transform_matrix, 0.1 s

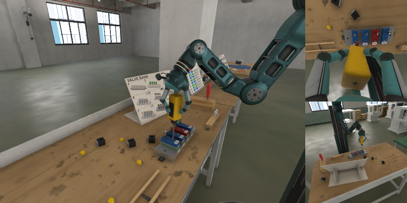R 451 187 223, 2 -1 -100, -60 -80 0, 42, tips 0 -29 152, 26 15 153, -26 15 152. Base. Camera 224 733 493, 49 -79 -38, -85 -53 1
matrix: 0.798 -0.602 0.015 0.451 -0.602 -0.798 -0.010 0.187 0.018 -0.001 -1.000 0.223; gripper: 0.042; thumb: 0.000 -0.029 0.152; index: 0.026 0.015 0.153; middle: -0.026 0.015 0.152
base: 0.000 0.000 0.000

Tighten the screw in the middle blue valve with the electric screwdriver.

matrix: 0.789 -0.614 0.030 0.449 -0.614 -0.789 -0.008 0.179 0.029 -0.013 -1.000 0.247; gripper: 0.027; thumb: 0.000 -0.005 0.142; index: -0.003 -0.002 0.136; middle: 0.002 -0.001 0.137
